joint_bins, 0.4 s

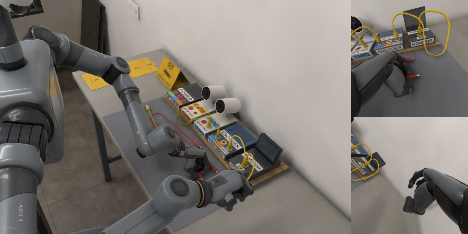R joints -16 81 -8 125 -3 -25 61, 559 -339 209, 57 -13 -81, 79 35 50, 13, tips 17 26 108, 26 66 109, 6 44 75, -13 40 67. L joints 52 25 -85 94 13 -71 132, 544 -84 -2, 12 -39 -91, -89 -44 8, 0, tips 16 -33 106, 25 -53 108, 6 -44 68, -13 -40 60. Torso joints 726. Base. Camera 251 -788 927, 21 73 -65, 97 -26 1

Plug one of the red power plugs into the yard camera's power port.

127 128 129 128 128 128 128 34 128 128 128 128 128 128 128 128 128 128 128 128 131 132 134 140 133 119 124 0 127 131 130 128 125 130 128 128 125 128 127 126 128 128 128 128
